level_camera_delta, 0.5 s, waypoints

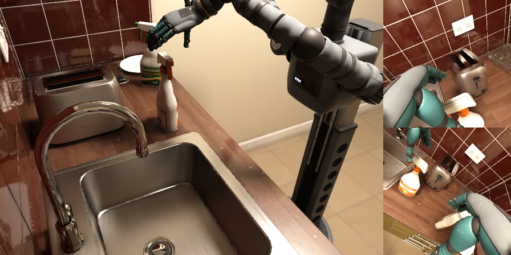R 50 297 1148, 0 100 0, -90 0 -43, 96, tips 15 -12 123, 21 106 124, 4 106 125, -13 107 122, -28 104 102. L -68 345 899, -32 92 24, 90 21 39, 96, tips 15 12 123, 21 -106 124, 4 -106 125, -12 -107 122, -28 -104 102. Camera 653, 0 59 81, 100 0 0

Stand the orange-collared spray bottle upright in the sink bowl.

R500500500500500500500 L485542511500500500457t500471502i500525502m500524501r500524500l501515507
